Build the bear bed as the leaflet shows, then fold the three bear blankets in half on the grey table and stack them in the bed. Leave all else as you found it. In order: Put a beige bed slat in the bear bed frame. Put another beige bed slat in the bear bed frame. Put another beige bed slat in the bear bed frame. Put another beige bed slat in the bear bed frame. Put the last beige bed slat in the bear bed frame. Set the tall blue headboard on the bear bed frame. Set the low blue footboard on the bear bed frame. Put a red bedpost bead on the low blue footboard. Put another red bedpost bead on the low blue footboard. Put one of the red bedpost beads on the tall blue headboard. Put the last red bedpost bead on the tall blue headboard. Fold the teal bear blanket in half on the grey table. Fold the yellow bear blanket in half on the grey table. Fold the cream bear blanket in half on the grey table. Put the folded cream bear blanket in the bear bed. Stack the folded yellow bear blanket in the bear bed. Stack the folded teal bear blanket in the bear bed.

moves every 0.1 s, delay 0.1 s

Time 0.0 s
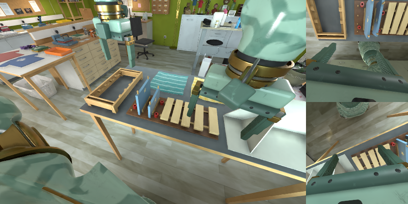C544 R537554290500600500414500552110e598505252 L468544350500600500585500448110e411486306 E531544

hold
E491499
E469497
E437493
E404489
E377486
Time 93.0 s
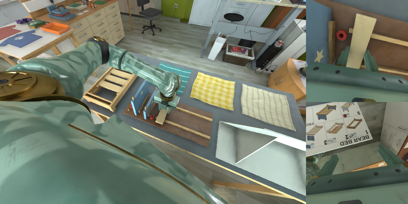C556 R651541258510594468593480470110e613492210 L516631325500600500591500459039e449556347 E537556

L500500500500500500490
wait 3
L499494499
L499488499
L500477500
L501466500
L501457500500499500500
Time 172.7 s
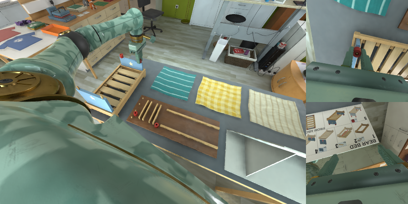C556 R651541258510594468593480470110e613492211 L480606399500600501459501409020e430551346 E537556

hold
hold
hold
L499511500
hold
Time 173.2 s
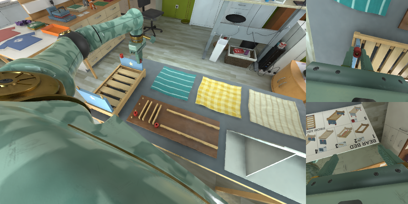C556 R651541258510594468593480470110e613492211 L480606399500600501459501409020e430551346 E537556

hold
hold
L499511501
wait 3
L499508501
L499506500
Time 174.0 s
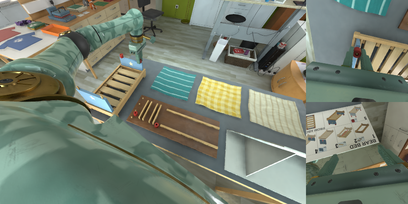C556 R651541258510594468593480470110e613492211 L480606399500600500459500409019e430551346 E537556

L499504500
L499501500
L499500500
L499498500
hold
hold
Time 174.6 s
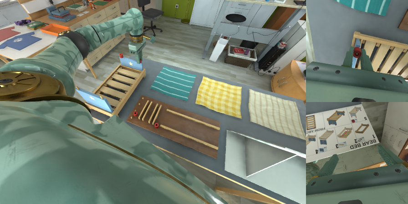C556 R651541258510594468593480470110e613492210 L479606399500600500459500409019e430551345 E537556

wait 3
L499499500500500500510
hold
L500494500
L500488499
L500479498500499500500
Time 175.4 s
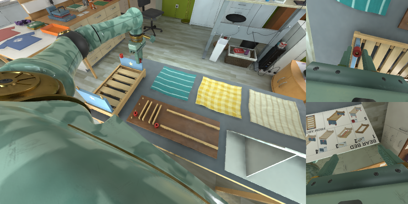C556 R651541258510594468593480470110e613492210 L479605399500600500459500409029e430550345 E537556

L500472496500497500500
L501476491500491500500
L501485485500486500500
L500494483499483500500
L500499483499483500500
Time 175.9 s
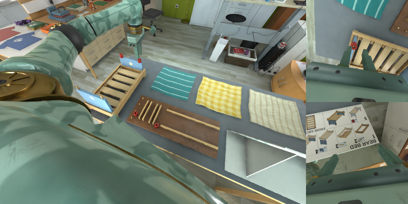C556 R651541258510594468593480470110e613492210 L480594395500600501471501404029e427545345 E537556

L501503483499483500500
L501504483500483500500
L500504483500483500500
L501504482500483500500
L501504482499483500500
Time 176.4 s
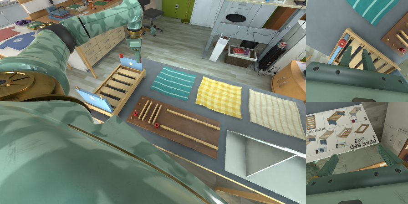C556 R651541258510594468593480470110e613492210 L480595386500600501503501400029e421544343 E537556

L501504483499483500500
L500503483500483500500
L500503483500483500500
L500504482499482500500
L501504483499483500500
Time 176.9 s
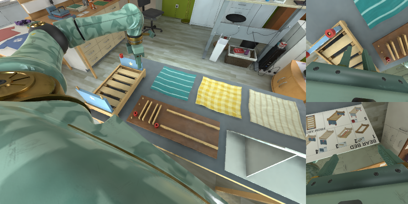C556 R651541258510594468593480470110e613492210 L480597377500600501535501406029e417544341 E537556

L501504483500483500500
L501504482500483500500
L501503482500483500500
L501503483499483500500
L500504483499483500500
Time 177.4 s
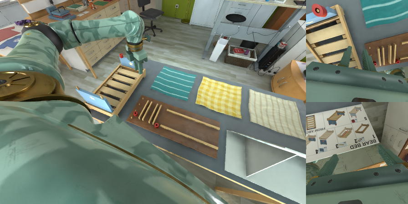C556 R651541258510594468593480470110e613492210 L481599367500600501563500422029e413543339 E537556

L500504483500483500500
L501504483500483500500
L501504483500483500500
L501504484500485500500
L500503487499487500500
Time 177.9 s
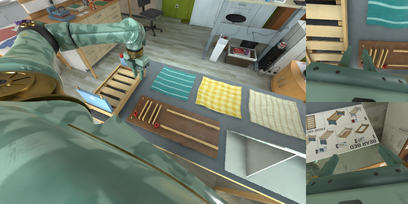C556 R651541258510594468593480470110e613492210 L481602358500600501584500446029e411543338 E537556

L500501491499491500500
L500501494500494500500
L500500497
hold
hold
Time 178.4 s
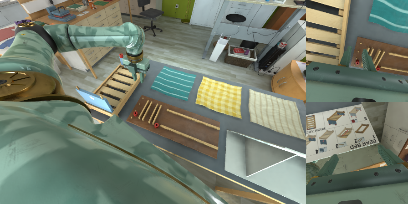C556 R651541258510594468593480470110e613492210 L482602354500600500592500460029e410543337 E537556

hold
B498498500
B491491500
B483483500
B477477500
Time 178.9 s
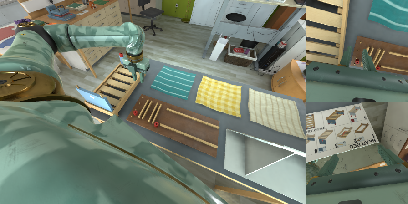C556 R651541257510594468593479470110e613492210 L482603353500600500592500460029e411543337 E537556

B475475500
B477477500
B483483500
B491492500
hold
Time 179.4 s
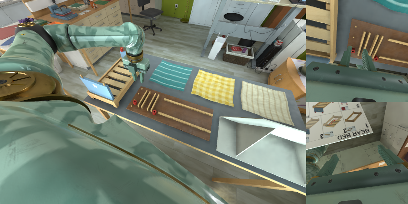C556 R651541258510594469593480470110e613492211 L482602354500600500592500460029e410543338 E537556

hold
hold
hold
hold
hold
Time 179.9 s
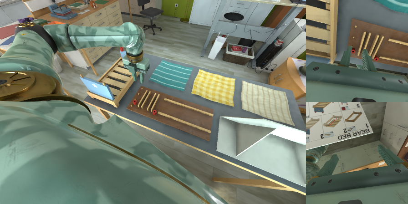C556 R651541258510594468593480470110e613492211 L482602354500600500592500460029e410543338 E537556

hold
hold
L500500499
hold
L498502497
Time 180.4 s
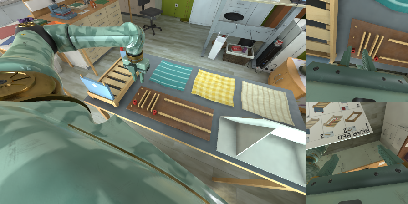C556 R651541258510594468593480470110e613492210 L482603354500600500592500460029e410543338 E537556

L496505494
L492511487
L489517479
L486523475
L485528473
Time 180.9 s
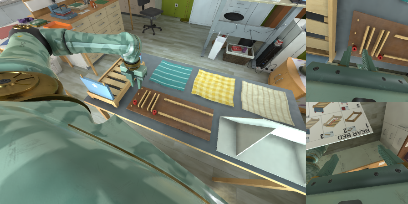C556 R651541258510594468593480470110e613492210 L477610346500600500592500460029e406544334 E537556

L488531479
L493532488500500501500
L497525495
L499516499
L499508500
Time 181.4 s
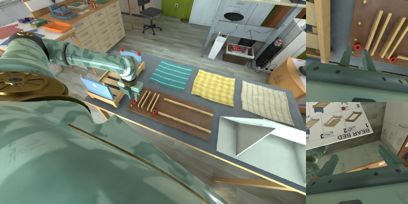C556 R651541258510594468593480470110e613492210 L474624339499600500592500460029e404547333 E537556

hold
hold
hold
L500502500
L500506499
L501512499
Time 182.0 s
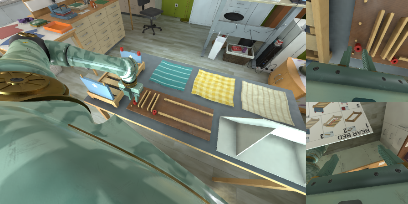C556 R651541258510594468593480470110e613492210 L474625340500600500592500460029e405548333 E537556

L501515499
L501513500
L500508499501500499500
L500503499
hold
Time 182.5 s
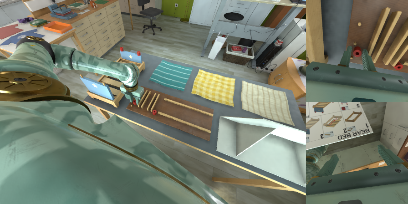C556 R651541258510594468593480470110e613492210 L474632339500600500592500460029e406550333 E537556

hold
hold
L500500500500500500471
hold
hold
hold
